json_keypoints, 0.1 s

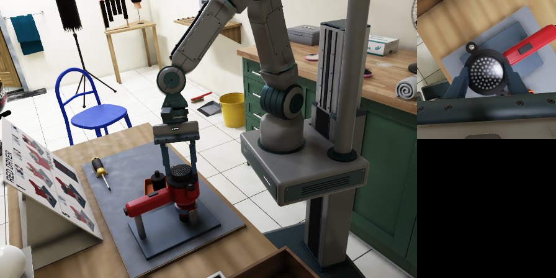R 443 227 175, 8 40 -91, 98 -21 -1, 55. Base. Camera 514 949 647, -18 -86 -48, -96 25 -9
{"arm": {"points": [432.9, 179.4, 284.3, 406.2, 235.2, 174.9, 479.3, 219.2, 174.5]}, "base": [0.0, 0.0, 0.000]}

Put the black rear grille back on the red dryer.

{"arm": {"points": [432.7, 179.6, 279.1, 410.8, 234.3, 169.6, 474.3, 220.5, 169.3]}}
